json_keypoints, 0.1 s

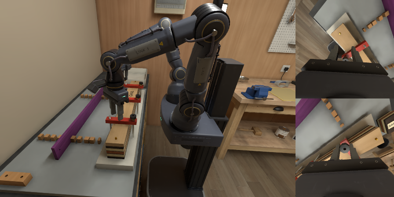R 455 -224 213, 0 0 -100, -50 -87 0, 30. L 389 298 250, 0 0 -100, 72 -69 0, 42. Base. Camera 255 778 590, 2 -88 -47, -100 -4 4
{"right": {"points": [455.3, -224.5, 333.3, 467.6, -202.9, 213.3, 442.7, -245.8, 213.3]}, "left": {"points": [388.5, 297.4, 370.0, 411.1, 275.8, 250.0, 366.1, 319.2, 250.0]}, "base": [0.0, 0.0, 0.000]}

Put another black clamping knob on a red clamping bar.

{"right": {"points": [453.0, -224.0, 331.5, 458.0, -215.1, 211.6, 447.9, -232.4, 211.5]}, "left": {"points": [388.3, 297.6, 369.9, 410.9, 276.1, 249.9, 366.0, 319.5, 249.9]}, "base": [0.0, 0.1, 0.000]}
